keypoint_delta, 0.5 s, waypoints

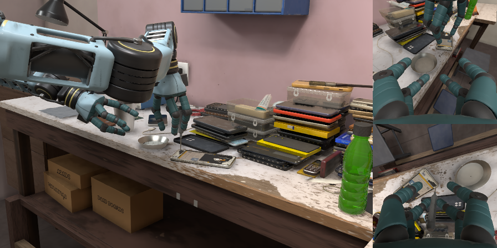R -27 283 979, 14 99 -1, -54 8 84, 44, tips 19 -30 131, 19 30 131, -19 10 129, -19 -14 131. L -157 293 1024, 89 42 -16, -17 0 -98, 87, tips 19 52 131, 19 -51 131, -19 -18 131, -19 18 131. Camera 1070, 0 27 96, 100 -1 0

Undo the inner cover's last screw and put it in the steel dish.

R504502491515500517480501498i500500500m500485493r500518492 L500500500501500505500500496t500500500i500500500m500500499r500500499
